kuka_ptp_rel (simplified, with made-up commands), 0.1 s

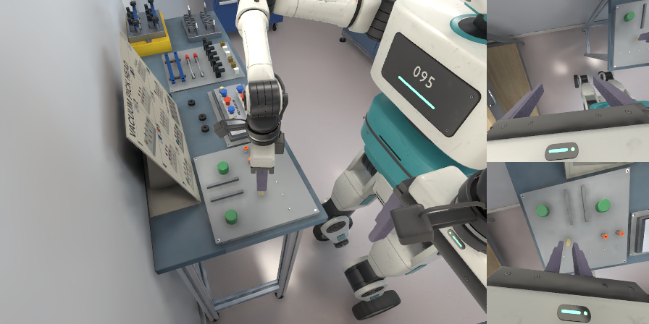R joints 102 23 -105 102 -81 78 -83, 424 -63 60, 0 0 -100, -34 -94 0, 24. L joints 143 61 -115 119 -58 99 -125, 340 275 249, 0 0 -100, 0 -100 0, 128. Torso joints 360. Base. Camera 568 323 653, -16 -60 -78, -95 30 -4

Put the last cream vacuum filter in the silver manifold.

R: PTP_REL {A1 -0.30, A2 -0.06, A3 -0.21, A4 -0.02, A5 -0.32, A6 -0.27, A7 0.06}
